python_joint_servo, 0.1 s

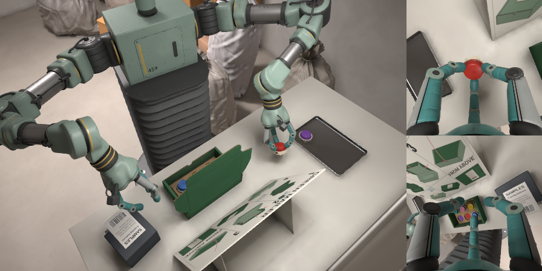R joints 102 54 -87 101 -108 86 -20, 562 -231 250, 33 33 -88, -64 -60 -47, 42, tips 0 -29 147, 25 15 147, -25 14 147. L joints 110 49 -125 125 -138 74 -14, 499 248 101, 41 2 -91, 21 -98 7, 33, tips 0 24 146, 22 -14 146, -21 -12 147. Torso joints 354. Base. Camera 960 -227 937, -58 24 -78, 44 89 -5
right.servo_j([1.773, 0.937, -1.526, 1.766, -1.880, 1.497, -0.344])
right.gripper.move(0.042)
right.move_thumb(0.000, -0.029, 0.147)
right.move_index(0.025, 0.015, 0.147)
right.move_middle(-0.025, 0.014, 0.147)
left.servo_j([1.915, 0.852, -2.178, 2.173, -2.401, 1.284, -0.245])
left.gripper.move(0.033)
left.move_thumb(0.000, 0.024, 0.146)
left.move_index(0.022, -0.014, 0.146)
left.move_middle(-0.021, -0.012, 0.147)
torso.move(0.354)
base.move(0.000, 0.000, 0.000)

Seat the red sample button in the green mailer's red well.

right.move_thumb(0.000, -0.028, 0.147)
left.servo_j([1.914, 0.655, -2.151, 2.256, -2.425, 1.359, -0.157])
left.gripper.move(0.018)
left.move_thumb(0.000, 0.016, 0.143)
left.move_index(0.010, -0.007, 0.141)
left.move_middle(-0.009, -0.007, 0.141)
base.move(0.000, 0.000, -0.001)
